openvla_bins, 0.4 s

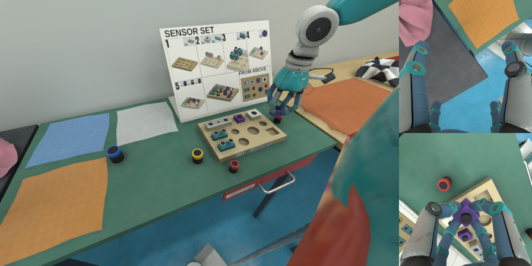R 246 -77 479, -1 71 70, -83 39 -40, 25, tips 0 -18 123, 20 0 123, 0 20 123, -19 0 123. L -430 34 96, 0 71 70, 87 -35 36, 126, tips 0 73 123, 73 0 123, 0 -73 123, -73 0 123. Base. Head -42 44. Camera 1142, 0 -72 -70

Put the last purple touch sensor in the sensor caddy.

122 160 122 127 154 153 19 128 128 128 128 128 128 128 128 128 128 128 128 128 128 128 128 128 128 255 128 128 128 128 128 128 128 128 128 128 128 128 128 128 128 128 128
